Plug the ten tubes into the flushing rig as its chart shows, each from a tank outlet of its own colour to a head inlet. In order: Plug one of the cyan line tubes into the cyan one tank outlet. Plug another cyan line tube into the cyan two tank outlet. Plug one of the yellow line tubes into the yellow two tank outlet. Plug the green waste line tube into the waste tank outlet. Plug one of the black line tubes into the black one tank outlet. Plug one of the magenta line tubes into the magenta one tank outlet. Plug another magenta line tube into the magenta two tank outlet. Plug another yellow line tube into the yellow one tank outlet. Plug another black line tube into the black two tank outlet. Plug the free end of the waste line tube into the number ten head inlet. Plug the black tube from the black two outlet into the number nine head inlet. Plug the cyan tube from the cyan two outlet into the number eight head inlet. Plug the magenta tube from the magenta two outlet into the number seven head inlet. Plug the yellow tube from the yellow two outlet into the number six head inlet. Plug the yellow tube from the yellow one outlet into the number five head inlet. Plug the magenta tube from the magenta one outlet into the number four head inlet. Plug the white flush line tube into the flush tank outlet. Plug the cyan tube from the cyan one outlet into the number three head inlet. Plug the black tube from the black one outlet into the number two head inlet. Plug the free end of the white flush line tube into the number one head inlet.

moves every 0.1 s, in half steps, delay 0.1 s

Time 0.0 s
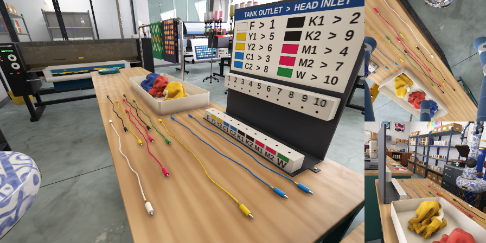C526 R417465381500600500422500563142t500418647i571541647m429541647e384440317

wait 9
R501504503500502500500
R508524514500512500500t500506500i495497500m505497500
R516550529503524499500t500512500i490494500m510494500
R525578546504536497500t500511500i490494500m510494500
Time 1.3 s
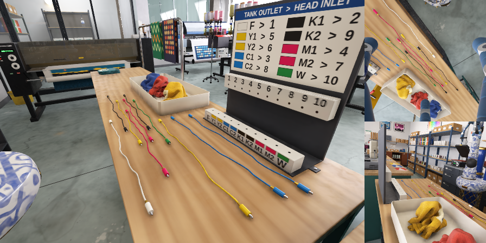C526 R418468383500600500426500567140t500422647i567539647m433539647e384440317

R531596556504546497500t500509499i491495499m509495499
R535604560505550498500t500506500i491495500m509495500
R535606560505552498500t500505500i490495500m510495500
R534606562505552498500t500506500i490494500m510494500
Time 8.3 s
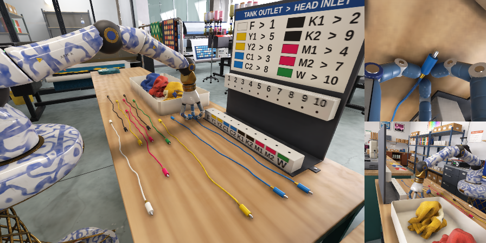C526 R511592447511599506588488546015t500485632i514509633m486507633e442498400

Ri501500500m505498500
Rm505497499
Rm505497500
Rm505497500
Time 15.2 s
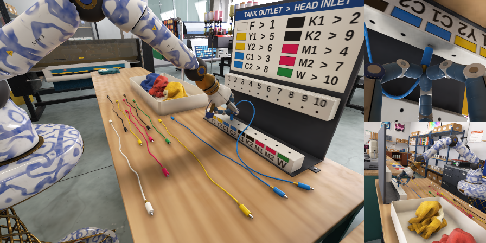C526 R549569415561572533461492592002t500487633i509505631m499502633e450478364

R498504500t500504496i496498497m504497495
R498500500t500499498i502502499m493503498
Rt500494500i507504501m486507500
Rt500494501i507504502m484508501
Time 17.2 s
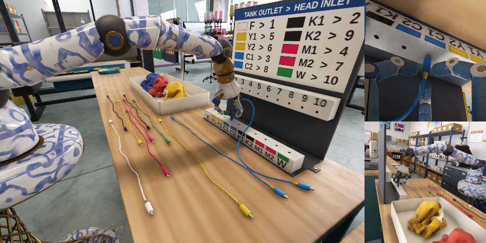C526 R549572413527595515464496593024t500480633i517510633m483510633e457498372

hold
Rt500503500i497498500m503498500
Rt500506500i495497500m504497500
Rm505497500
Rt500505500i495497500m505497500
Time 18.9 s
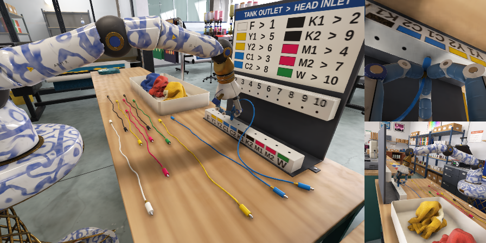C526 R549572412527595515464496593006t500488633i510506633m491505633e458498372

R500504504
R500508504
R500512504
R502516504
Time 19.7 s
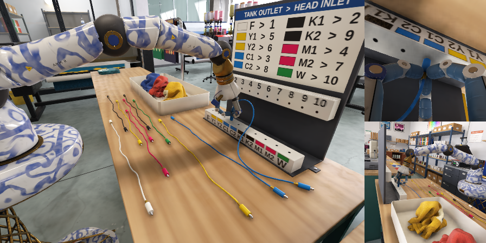C526 R548573412527595515464496593006t500488633i510505633m492505632e457498372

hold
R502506504t500513491i483490486m515491488
R502496502t500505495i492496493m506496494
R500488500t500495499i503502498m495502499
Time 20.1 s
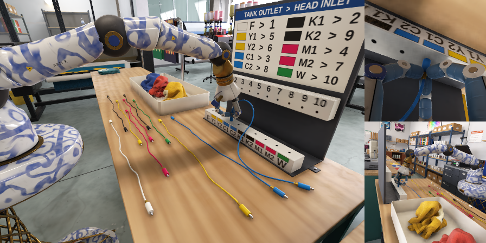C526 R548573413527595515463496593006t500488633i510505633m492505632e457498372

R496476498t500492500i507505500m491505501
R489456493t500492500i508505501m490505501
R477444491500504502500t500496500m494503501
R449446488494520517500t500499500
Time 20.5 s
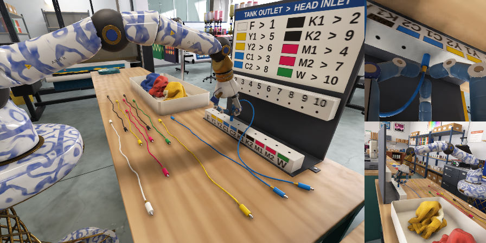C526 R547568412527595515463496593020t500481633i515509632m485509632e456493371

R421460485490536535500i501500500
R407474486487546545500
R403488487483552546500
R403500508479556542500
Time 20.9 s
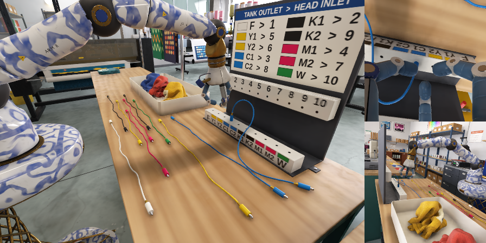C526 R532560409510599505486496599024t500480633i518510633m482510632e452485373

R404510534478562532500
R409522563480566520500
R415532583483568508500
R415538593488568497500
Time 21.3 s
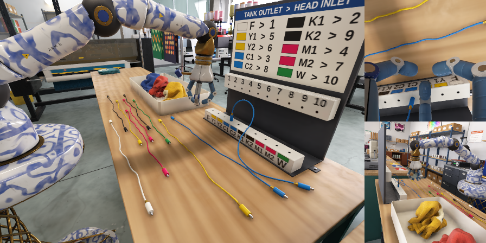C526 R512561415488599493530511595024t500480633i518510633m482510632e449486381

R417538594493568489500
R425544580502566484500
R441550566508560479500
R459548546510548481500
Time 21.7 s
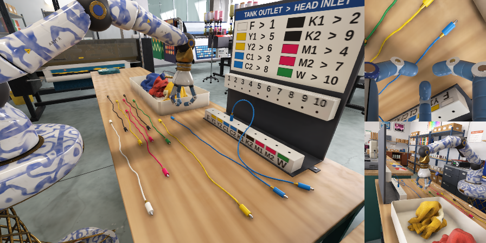C526 R495570434491599493572512568024t500480633i518510633m482510632e439481392

R473538527509532487500
R489522511507516493500
hold
hold
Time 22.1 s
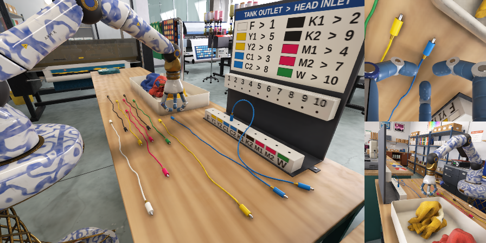C526 R489578441500600499588500548024t500480633i518510633m482510632e433477395

R498500500500500500500
hold
R500500500
R502504500500498500500
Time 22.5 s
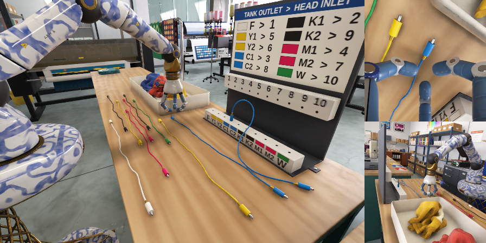C526 R489578441501600500588499547024t500480633i518510633m482510632e433477395

R502524500500494500500
R502544502500490500500
R502554502500490500500
R500550500500492500500
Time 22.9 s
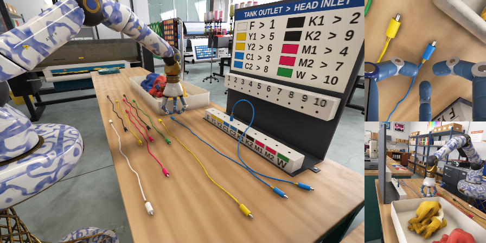C526 R489583441501600500586500551024t500480633i518510633m482510632e434479396

R500538500
R500524500
R500512500
hold
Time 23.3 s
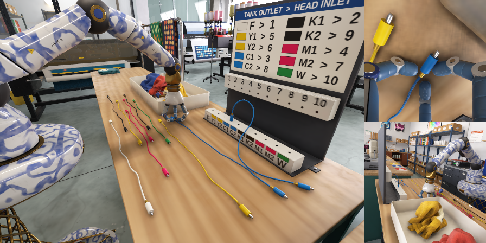C526 R489592441500600500584500554024t500480633i518510633m482510632e436484398

hold
hold
Rt500505500i496498500m504498500
hold
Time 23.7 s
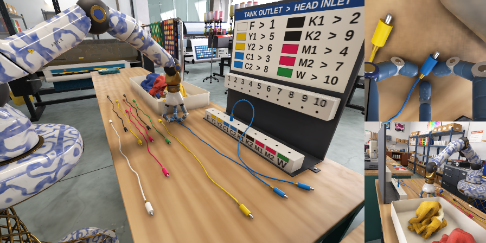C526 R489592441501600500584500554024t500480632i517510632m482510632e436484398

Ri496498500m504498500
Rt500498500i500501500m504498500
Rm504498500
Rm504498500
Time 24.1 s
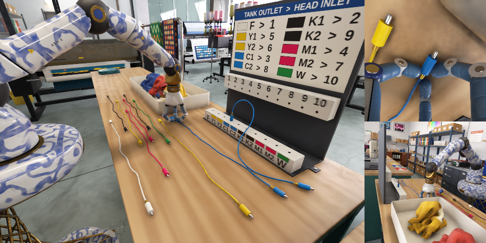C526 R489592441501600500584500554016t500484632i514508632m487508632e436484398

Rt500499501i501500501m504498501
Rm504498501
Rm504498501
Rm504497500
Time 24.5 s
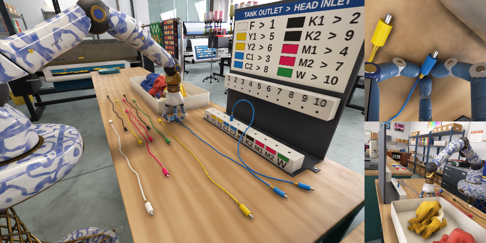C526 R489592441501600500584499554014t500482632i515509632m492505632e436484398

Rt500501500i499500500m500499500
Rt500503499i496498498m503498498
Rt500506497i493496496m505497495
Rt500506497i492495495m507496494
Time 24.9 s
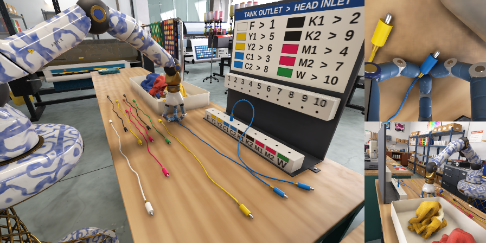C526 R489592441501600500584500554010t500483632i514508632m494503632e436484398

hold
Rt500505498m505496496
Ri496497498
hold
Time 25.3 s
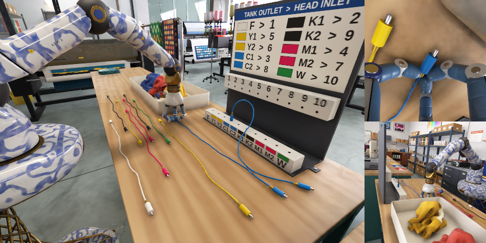C526 R489592441500600500584500554004t500485631i509506630m497503630e436484398

hold
R502472496
R505440490
R510410481500498500500
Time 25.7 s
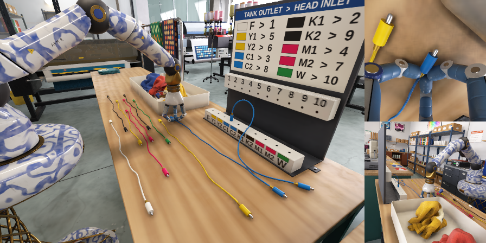C526 R489590441500600500584500554004t500485631i509506630m497503630e436483397

R517396470500496498500
R527392455500494498500
R533398439498492496500
R540404430499486494500
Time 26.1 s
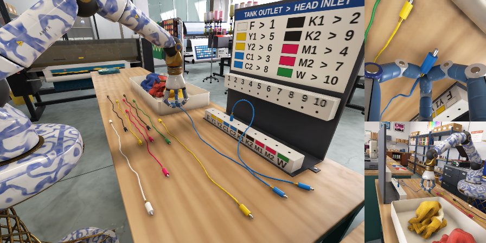C526 R493569435502600501583498556004t500485631i509506630m497503631e433472390

R544410426499480492500
R548426427500464486500
R550442427500448480500
R548458431501440474500
